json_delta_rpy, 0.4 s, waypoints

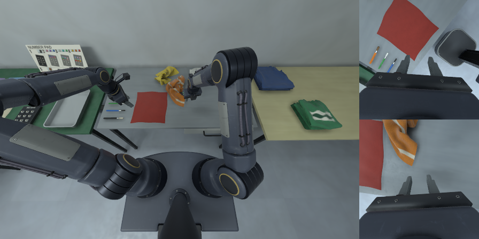R 558 -72 143, 24 5 -97, 24 -97 1, 39. L 445 286 263, 17 -17 -97, -85 -52 -6, 48. Base. Head 0 62. Camera 38 1 813, 47 0 -88, 0 -100 0

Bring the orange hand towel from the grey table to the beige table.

{"right": {"position": {"x": 51.0, "y": 57.6, "z": -83.3}, "rotation": {"roll": 1.0, "pitch": -0.5, "yaw": -23.1}, "grip": 0.31}, "left": {"position": {"x": 0.0, "y": 0.2, "z": -0.1}, "rotation": {"roll": 0.0, "pitch": 0.1, "yaw": 0.0}}}
